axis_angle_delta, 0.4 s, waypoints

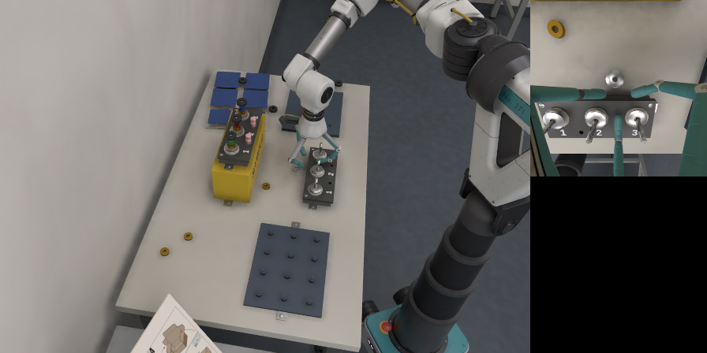R 255 -433 10, 0 0 -100, -87 -50 0, 47, tips 0 -30 167, 26 14 168, -26 15 168. Base. Camera 743 461 1063, -25 -63 -74, -94 35 2

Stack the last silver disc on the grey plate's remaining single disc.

position: 1.1 -0.5 4.6; rotation: -0.03 -0.01 1.00 18.2; gripper: 4.2; thumb: 0.0 0.2 -0.1; index: -0.3 -0.1 -0.1; middle: 0.2 -0.1 -0.1
